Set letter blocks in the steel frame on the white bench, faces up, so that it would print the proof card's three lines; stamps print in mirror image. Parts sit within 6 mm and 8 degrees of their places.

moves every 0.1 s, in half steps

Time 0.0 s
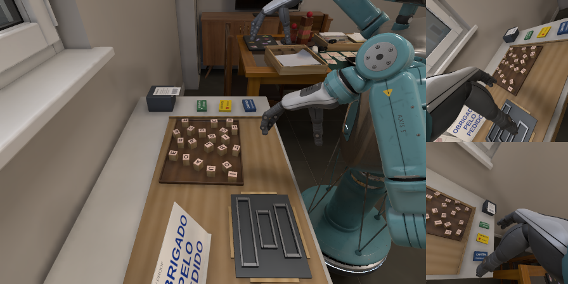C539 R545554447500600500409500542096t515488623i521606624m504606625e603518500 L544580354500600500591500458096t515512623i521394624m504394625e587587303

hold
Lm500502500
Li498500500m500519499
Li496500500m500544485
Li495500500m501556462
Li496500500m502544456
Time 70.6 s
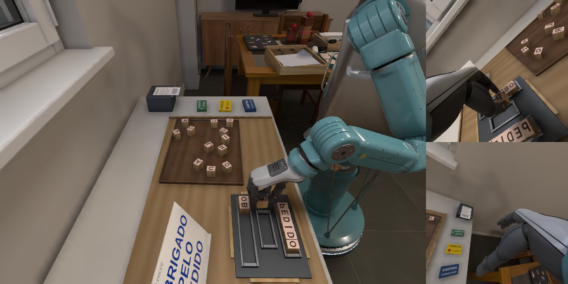C539 R528526481500600500415500553096t515488623i521606624m504606625e598493521 L529616334500600500600500503011t515472624i515435625m506456563e621587347

L510516485498506499500
hold
hold
hold
L499508502502500501500
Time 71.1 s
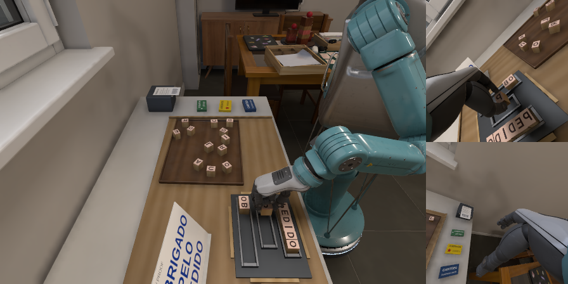C539 R528526481500600500415500553096t515488623i521606624m504606625e598493521 L531618332500600500600500500011t515472624i515435625m506456563e622587347

L501516503504500501500
L502526501
L502532501e500514517
L501532503
L500526506
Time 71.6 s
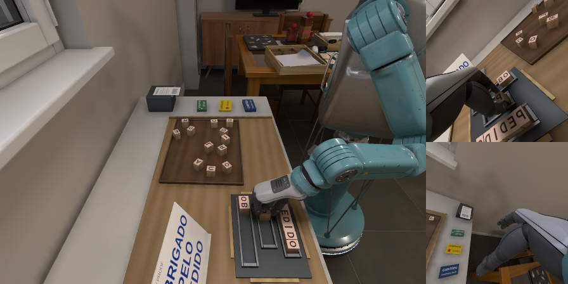C539 R528526481500600500415500553096t515488623i521606624m504606625e598493521 L531625332499600502600501500011t515472624i515435625m506456563e622589351

L500516504
L499508502
L500504500
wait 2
Lt501496499i501504499
Lt500501500i500501500
Li500499500
Lt500502500i500498500
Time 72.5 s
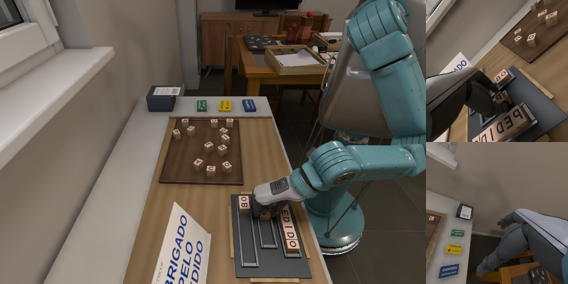C539 R528526481500600500415500553096t515488623i521606624m504606625e598493521 L531627333499600501600501500013t515473624i515434626m506456563e622590352

Lt500502500i500498500
Lt500503500i500497500
L500492500t500503500i500496500m500500501
L497480503501500498500m500501506
L488462515501510498500m500500506
L475452531500520500500t501501500m500500506
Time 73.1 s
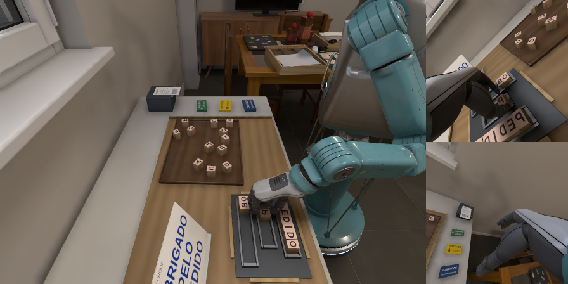C539 R528526481500600500415500553096t515488623i521606624m504606625e598493521 L530623334500600502600500497018t514477624i515429626m506457567e621589349

L454458557500526500500m500500506
L433474583500530500500m500500502
L421488598500532500500m500500502
L419496603500534500500m500500502
L419498603500534500500m500500502e400512491
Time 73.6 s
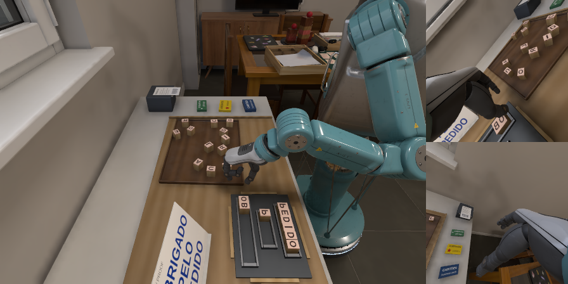C539 R528526481500600500415500553096t515488623i521606624m504606625e598493521 L513617355501600501595499470019t515477624i515429626m506457572e603589342

L419498603499532502500m500500502
L419500603501532503500
L419500603502532501500
L419500603502532501500
L416500604502534501500e384490532
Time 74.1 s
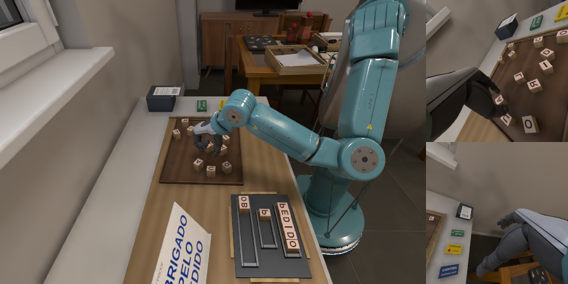C539 R528526481500600500415500553096t515488623i521606624m504606625e598493521 L492617383501600500583499444019t515477624i515429626m506457574e574589343

L416500604501534503500e387488546
L416498604501532503500e392486561
L419500603502532501500e398484574
L422504600502532501500e406484586
L434516586501532503500
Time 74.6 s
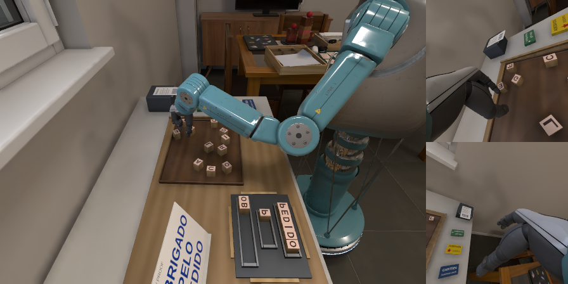C539 R528526481500600500415500553096t515488623i521606624m504606625e598493521 L470617410501600500562499422019t515477624i515429626m506457574e546585360

L452524567501530503500
L473524541502520501500
L489516517502510501500
L499510504
hold
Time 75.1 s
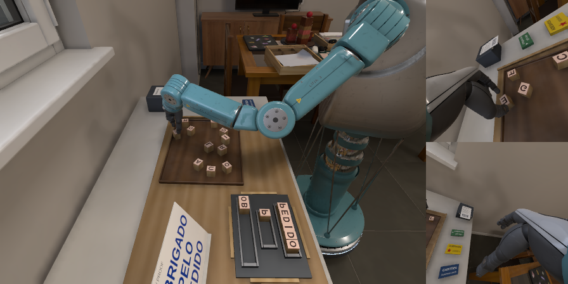C539 R528526481500600500415500553096t515488623i521606624m504606625e598493521 L463622419501600500549499413019t515477624i515429626m506457574e538582371

hold
hold
L500508500
L500518500
L500524500
L500524500
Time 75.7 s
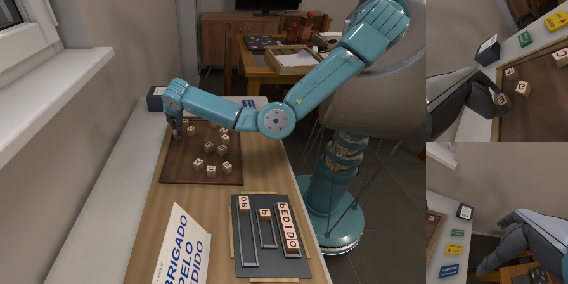C539 R528526481500600500415500553096t515488623i521606624m504606625e598493521 L463625419501600500549500413019t515477624i515429626m506457574e538583371

L500516500
L500508500499498502500
hold
hold
hold
Lt500496500i500506500
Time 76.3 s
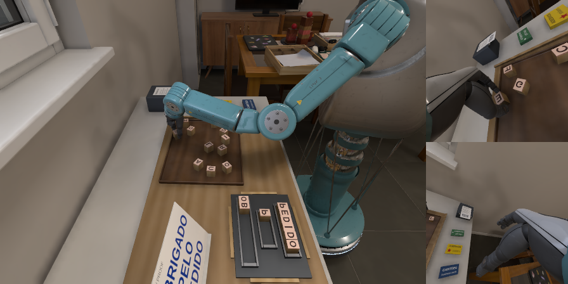C539 R528526481500600500415500553096t515488623i521606624m504606625e598493521 L463628419500600500550500413019t515477624i515429626m506457574e539584371

L498498499
Li500506500
Lt500497501i500506500
L500500500500502500500t500497501i500506500
Lt500499500i500503499
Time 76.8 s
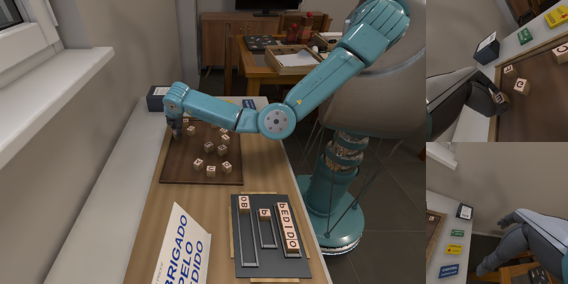C539 R528526481500600500415500553096t515488623i521606624m504606625e598493521 L463627419500600500549500413012t515474625i515436626m506457574e539584372

L500494500t500494498i501506498m500500498
L501484498t500491497i501508497m500500497
L505462493502494501500
L512446485502488501500t501489498i501510498m500500497
L528446462500482500500m500500497
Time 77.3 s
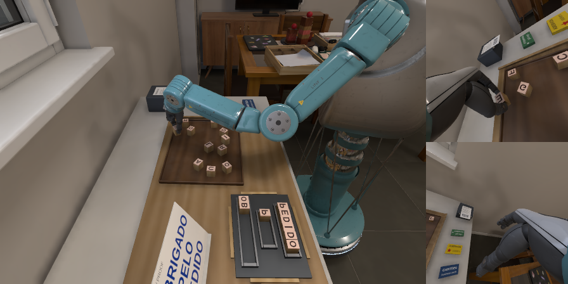C539 R528526481500600500415500553096t515488623i521606624m504606625e598493521 L464620417499600500553501415011t515473624i515437625m506457571e540583368

L546456437501474498500m500500497
L564474413501470498500t501490498m500500497
L573490402500470500500e588512419
L576500399500470500500m500500497e598514431
L576502399501470498500e602514443
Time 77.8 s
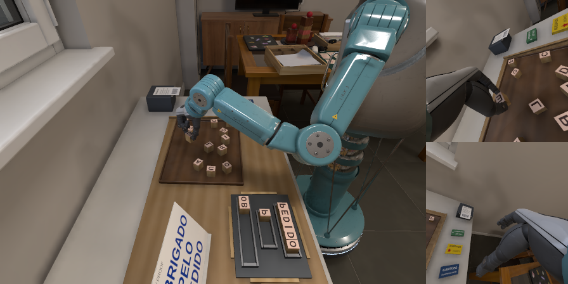C539 R528526481500600500415500553096t515488623i521606624m504606625e598493521 L480614395499600501573501431011t515473625i515437626m506457567e559586348

L577502397499470497500m500500497e604512455
L575502396499470497500e605512468
L576502394498470499500e607510480
L576502394498470499500m500499498
L578504395499470497500
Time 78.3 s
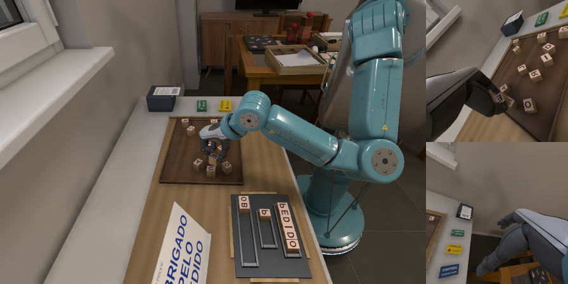C539 R528526481500600500415500553096t515488623i521606624m504606625e598493521 L500613368499600500589501454011t515473625i515437626m507456564e587588340

L577504397501470498500
L577504397501470498500
L577502397498470499500
L575502396498470499500
L573506402500470500500
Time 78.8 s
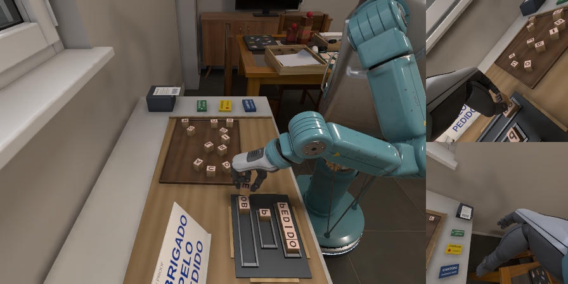C539 R528526481500600500415500553096t515488623i521606624m504606625e598493521 L521614341499600500598501480011t515473625i515437626m507456563e612587342

L560514418501470498500e553500525
L546522438499472497500
L525522465498482499500
L510516487500492500500
L503508499500496500500
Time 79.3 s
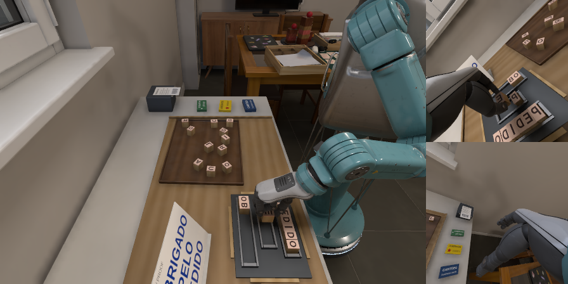C539 R528526481500600500415500553096t515488623i521606624m504606625e598493521 L531618327499600500600501499011t515473625i515437626m507456563e620587347

L500502500
hold
hold
L500506500500502500500
L499512502
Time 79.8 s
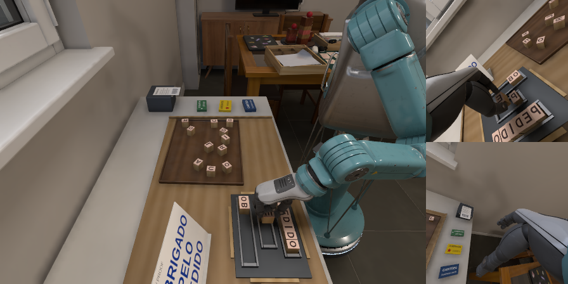C539 R528526481500600500415500553096t515488623i521606624m504606625e598493521 L531619327499600500600501499011t515473625i515437626m507456563e620587347

L499520502503502499500
L499526502
L499530502
L500528504
L500520504
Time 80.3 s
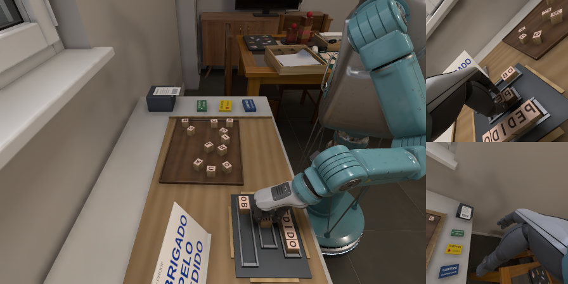C539 R528526481500600500415500553096t515488623i521606624m504606625e598493521 L531625327500600501600500498011t515473625i515437626m507456563e620589349

L501512503
L500506500
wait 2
Lt500493498i501508498
Lt500498499i500503499
Lt500501500i500499500
Lt500501500i500498500
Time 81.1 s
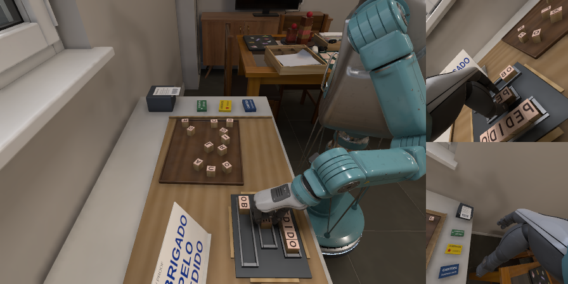C539 R528526481500600500415500553096t515488623i521606624m504606625e598493521 L531627328500600501600500499014t515474625i515435626m507456563e620589350

Lt500501500i500498500
L497500501t500502500i500498500
L496494500t500505500i500494500m500500502
L495482502498498499500t500509500i500490500m500503504
L489464517498490499500t500507500i500492499m500502507
L481452538500482500500t500503500m500501507
